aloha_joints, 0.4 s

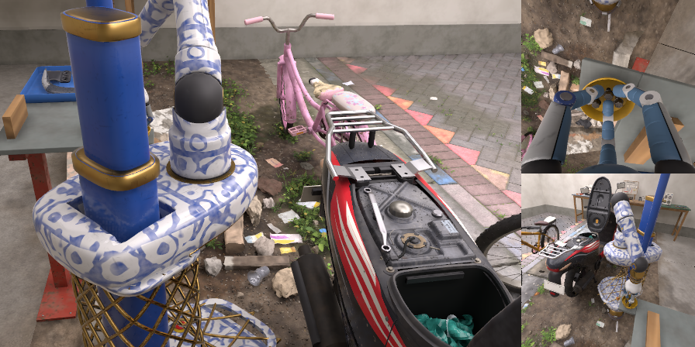R joints -46 48 33 100 -36 43 -26, 217 452 30, -1 0 -100, -57 82 0, 18, tips 0 -16 147, 14 9 147, -15 9 146. Torso joints 476. Base. Camera -671 -775 705, 68 55 -49, 64 -76 3
[-0.808, 0.842, 0.580, 1.747, -0.634, 0.753, -0.461, 0.12, 0.000, -0.016, 0.147, 0.014, 0.009, 0.147, -0.015, 0.009, 0.146, 0.476, 0.000, 0.000, 0.000]

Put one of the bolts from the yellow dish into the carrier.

[-0.813, 0.851, 0.577, 1.738, -0.636, 0.753, -0.460, 0.09, 0.000, -0.013, 0.147, 0.012, 0.006, 0.147, -0.012, 0.007, 0.146, 0.476, 0.000, 0.000, 0.000]
